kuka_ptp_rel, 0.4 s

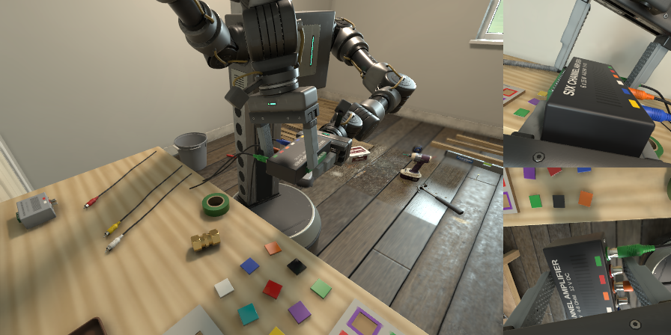R joints -42 140 37 103 -53 22 38, 562 -361 157, 21 7 -97, -92 -33 -22, 80. L joints 68 -9 -91 73 8 -11 -112, 555 -325 128, 34 -94 -1, -94 -34 0, 60. Torso joints 606. Camera 867 -621 389, -73 43 -53, 52 85 -3

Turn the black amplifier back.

R: PTP_REL {A1 -0.02, A2 0.01, A3 -0.01, A4 -0.01, A5 0.04, A6 0.00, A7 0.05}
R: GRIP(64.5)
L: GRIP(49.8)
